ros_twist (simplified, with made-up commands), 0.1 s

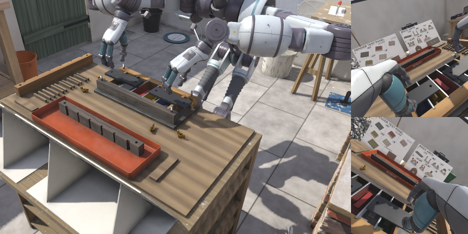R 726 -157 970, 0 0 -100, 100 0 0, 49, tips 21 23 153, 30 93 155, 6 93 155. L 713 136 956, 2 -24 -97, -99 15 -6, 48, tips 21 -24 153, 30 -93 154, 6 -92 155. Base. Camera 1564 713 1571, -67 -44 -60, -58 81 4

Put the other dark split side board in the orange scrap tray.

right_twist: {linear: {x: 0.088, y: 0.214, z: -0.042}, angular: {x: 0.00, y: 0.00, z: 0.00}}
right_gripper: {position: 0.049}
right_thumb: {thumb_x: 0.000, thumb_y: 0.000, thumb_z: 0.000}
right_index: {index_x: 0.000, index_y: 0.000, index_z: 0.000}
right_middle: {middle_x: 0.000, middle_y: 0.000, middle_z: 0.000}
left_twist: {linear: {x: 0.077, y: 0.181, z: 0.001}, angular: {x: -0.33, y: -0.02, z: -0.21}}
left_gripper: {position: 0.048}
left_thumb: {thumb_x: 0.000, thumb_y: 0.000, thumb_z: 0.000}
left_index: {index_x: 0.000, index_y: 0.000, index_z: 0.000}
left_middle: {middle_x: 0.000, middle_y: 0.000, middle_z: 0.000}
cmd_vel: {linear: {x: 0.000, y: 0.000}, angular: {z: 0.00}}
